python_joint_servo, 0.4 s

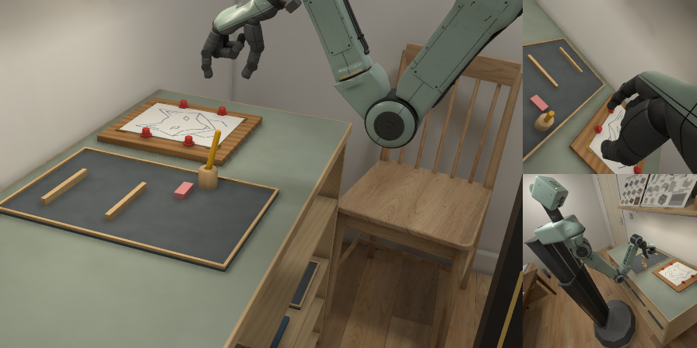R joints -31 19 130 6 -111 -14, 493 287 232, 8 -5 -100, 68 73 2, 28, tips 11 33 147, 28 108 150, 8 53 90, -13 48 79. Torso joints 625. Camera -499 964 616, 70 -54 -46, -59 -81 6
arm.servo_j([-0.542, 0.336, 2.265, 0.106, -1.937, -0.241])
arm.gripper.move(0.028)
arm.move_thumb(0.011, 0.033, 0.147)
arm.move_index(0.028, 0.108, 0.150)
arm.move_middle(0.008, 0.053, 0.090)
arm.move_ring(-0.013, 0.048, 0.079)
torso.move(0.625)

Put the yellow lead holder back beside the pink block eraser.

arm.servo_j([-0.503, 0.371, 2.259, 0.129, -1.972, -0.261])
arm.move_middle(0.008, 0.053, 0.089)
